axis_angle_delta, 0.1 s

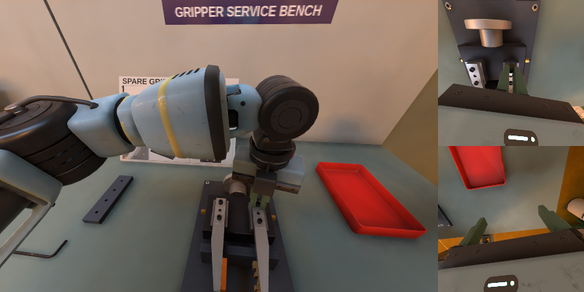R 342 -457 186, 0 0 -100, 0 -100 0, 110. L 424 -83 92, 0 -1 -100, -30 -95 1, 9. Base. Head 0 35. Camera 225 0 376, 82 0 -57, 0 -100 0

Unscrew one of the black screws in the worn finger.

right position: 0.0 0.0 0.1; rotation: -0.54 -0.84 -0.01 0.1
left position: 0.0 0.0 0.0; rotation: 0.00 0.00 1.00 29.5; gripper: 0.0
base: 0.0 0.0 0.0
